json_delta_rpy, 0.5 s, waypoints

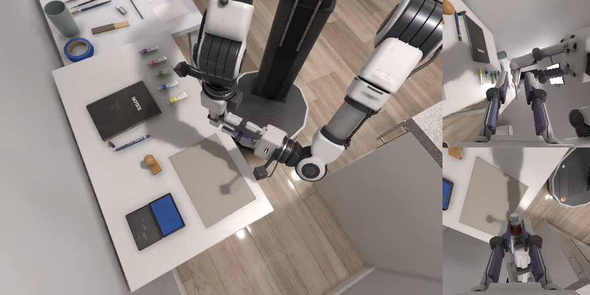R 600 -170 215, -1 0 -100, -98 21 1, 18. L 606 -136 206, -19 -98 -2, -31 4 95, 27. Camera 875 -103 753, -35 -6 -94, -29 96 5

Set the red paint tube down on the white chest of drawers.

{"right": {"position": {"x": -8.1, "y": -32.6, "z": -2.0}, "rotation": {"roll": -0.1, "pitch": -0.2, "yaw": 1.2}, "grip": 0.16}, "left": {"position": {"x": 4.9, "y": 21.8, "z": -0.2}, "grip": 0.33}}
